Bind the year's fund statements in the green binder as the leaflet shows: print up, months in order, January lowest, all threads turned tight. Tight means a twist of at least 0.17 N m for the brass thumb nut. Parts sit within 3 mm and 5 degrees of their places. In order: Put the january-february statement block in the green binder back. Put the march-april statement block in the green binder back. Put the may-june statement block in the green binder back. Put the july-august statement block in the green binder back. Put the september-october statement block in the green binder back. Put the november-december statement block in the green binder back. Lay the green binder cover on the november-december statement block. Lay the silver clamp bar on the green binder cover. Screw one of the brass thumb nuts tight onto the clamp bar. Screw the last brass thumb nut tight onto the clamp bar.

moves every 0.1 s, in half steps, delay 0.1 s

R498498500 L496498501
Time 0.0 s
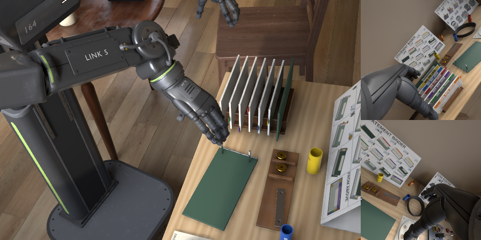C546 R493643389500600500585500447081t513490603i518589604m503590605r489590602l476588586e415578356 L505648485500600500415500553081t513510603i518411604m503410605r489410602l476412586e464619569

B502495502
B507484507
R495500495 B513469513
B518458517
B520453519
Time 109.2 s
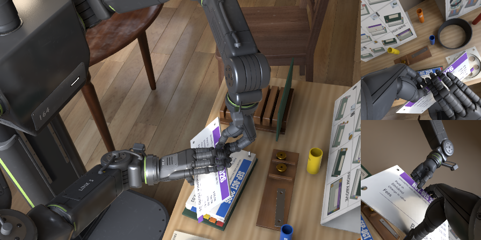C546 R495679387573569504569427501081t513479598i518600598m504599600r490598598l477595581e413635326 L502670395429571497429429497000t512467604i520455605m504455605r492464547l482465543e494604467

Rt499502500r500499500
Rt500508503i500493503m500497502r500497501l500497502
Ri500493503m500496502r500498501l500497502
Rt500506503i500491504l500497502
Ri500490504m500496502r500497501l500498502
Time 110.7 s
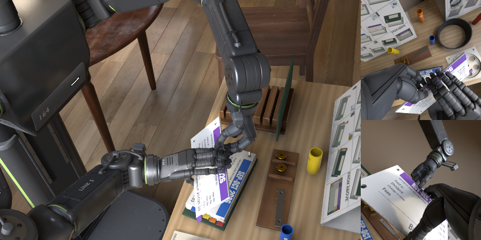C546 R495680387573568504568427501081t513481599i518596600m503595602r490595599l477588586e413635326 L502669395429571497429429497008t512471604i520450606m504451605r492464547l482465543e494604467

Li500499500m501499500r500503504l501502503
Rt499505501m500499500 L502496502m501500500r500502505l501501503
R499504506501504508500 L517480504e495488491
R502510512502508514500 L538464509498500498500r500499503e493480493
R507516519505514524500 L559462539493502489500l500500501e498474529
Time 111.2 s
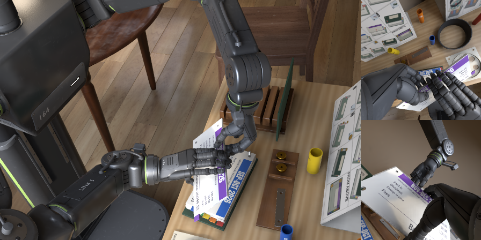C546 R495680388572569503569428500081t513481599i518596600m503595602r490595599l477588586e414635326 L503669395429571498430429497013t512473604i520448606m505447605r492467554l482467548e493603466

R508520527506518529500 L574474573485506480500l500500501e505476572
R510522531507520535500t498503501m500498501 L576490605480508472500l500500501e513490615
R510524533507520537500 L574504621478510467500l500500501e510498638
R508524531507520537500 L571512628475510463500e503512649
R508524529509522537500 L569516628475512463500e494524652
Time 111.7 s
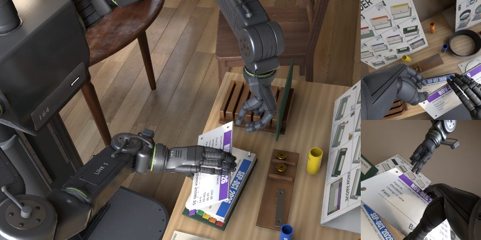C546 R497685392557582499582444489081t513481599i518596600m503595602r490595599l477588586e422633332 L518665409439579493421439506013t512473604i520448606m505447605r492466555l482467550e494599482

R508524529509522537500 L567518628475512463500e487544651
R510526529509522537500 L567518628475512463500e479560648
R510526529507520537500 L567520628475510461500e468560639
R510526529507520537500e543490549 L567520628475510461500
R508526529507520537500e543480553 L567520628475510461500
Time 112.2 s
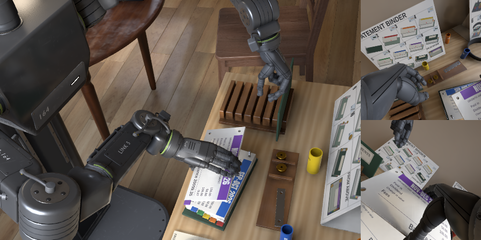C546 R498691398533594498591468473081t512481599i518596600m503595603r490595599l477588586e431632340 L533669435461590481409465522013t512473604i520448606m505447605r492466555l482467550e491607513

R508530527509522535500e541486555 L567522626477510463500
R507542525508522533500t499503501i499490504m500499500r500497501 L564532623477510465500
R507556523508518531500 L559548611480508468500
R506564515505512522500 L541562579485506478500
R501562508 L522568544492502487500
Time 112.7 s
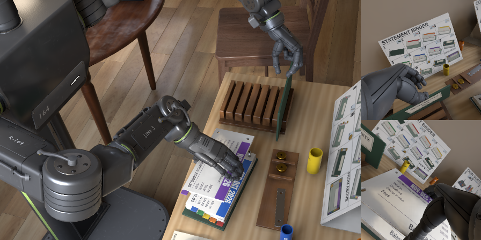C546 R500699404508600500591493458081t513481599i517596600m503595602r490595599l477588586e439632351 L548675460482593467406493533013t512473604i520448606m505447605r492466555l482467550e481619534

R498544500501502504500 L506552515
hold
hold
L496500501
R498498500
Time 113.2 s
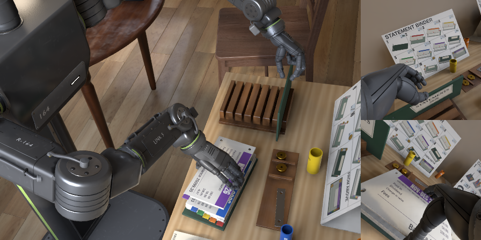C546 R500708405502600501590499456081t513481599i517596601m503595602r490595599l477588586e440637354 L551685465487592464406500534013t512473604i520448606m505447605r492466555l482467550e479623536

hold
hold
hold
R498496498 L495496495
Rt500503501r500496502
hold
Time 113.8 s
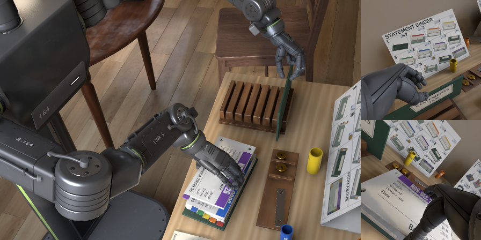C546 R500708405502600501590498456081t513481599i517596601m503595602r490595599l477588586e440637354 L551685465487592464406500533013t512473604i520448606m505447605r492466555l482467550e479623536

hold
R498498498
Rt498503501r500495502
hold
hold
hold
